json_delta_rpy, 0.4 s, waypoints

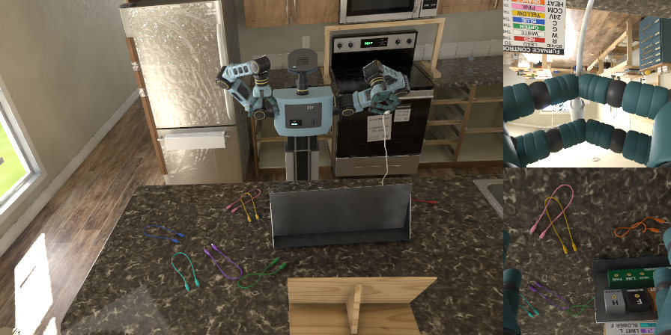R 363 -195 450, 0 0 -100, 0 100 0, 112, tips 19 -66 131, 19 66 131, -19 66 131, -19 -66 131. L 532 321 488, 81 14 -57, -17 98 -1, 0, tips 19 0 108, 19 -11 108, -19 -5 106, -19 4 106. Base. Camera 1915 -90 1146, -84 -10 -54, -7 99 -8

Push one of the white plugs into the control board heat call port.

{"right": {"position": {"x": 0.0, "y": -0.1, "z": 0.0}, "thumb": {"thumb_x": 0.0, "thumb_y": 0.1, "thumb_z": 0.0}, "index": {"index_x": 0.0, "index_y": -0.1, "index_z": 0.0}, "middle": {"middle_x": 0.0, "middle_y": -0.1, "middle_z": 0.0}, "ring": {"ring_x": 0.0, "ring_y": 0.1, "ring_z": 0.0}}, "left": {"position": {"x": -0.1, "y": -0.1, "z": 0.1}, "rotation": {"roll": -0.1, "pitch": 0.0, "yaw": 0.0}, "thumb": {"thumb_x": 0.0, "thumb_y": -12.6, "thumb_z": -12.4}, "index": {"index_x": 0.0, "index_y": 19.0, "index_z": -17.1}, "middle": {"middle_x": 0.0, "middle_y": 15.9, "middle_z": -14.5}, "ring": {"ring_x": 0.0, "ring_y": -15.0, "ring_z": -14.1}}, "base": {"forward": 0.0, "left": 0.1, "turn_left": 0.0}}
